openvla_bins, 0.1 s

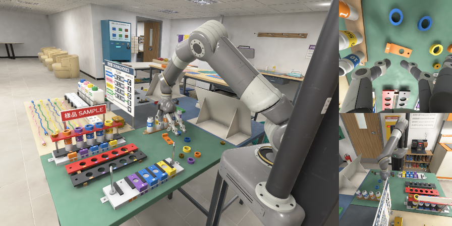R -25 83 1035, -5 94 34, 69 27 -67, 25, tips 0 -25 176, 30 125 157, 0 23 178, -30 125 157. Base. Camera 1347, 8 -93 -37

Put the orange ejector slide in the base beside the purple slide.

129 127 136 126 144 134 41 128 128 128 128 128 128 128 128 128 128 128 128 128 128 128
